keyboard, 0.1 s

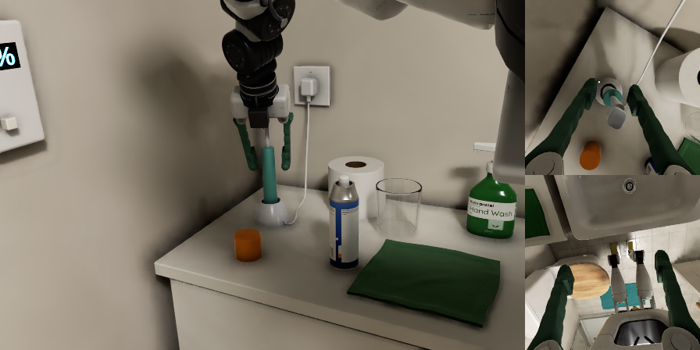R 508 17 373, 0 100 0, 87 0 -48, 124. L -3 283 899, 7 91 42, 99 0 -15, 48. Camera 408, -2 33 94, 100 6 0

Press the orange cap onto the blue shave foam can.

L> a3 f1 s10 k1
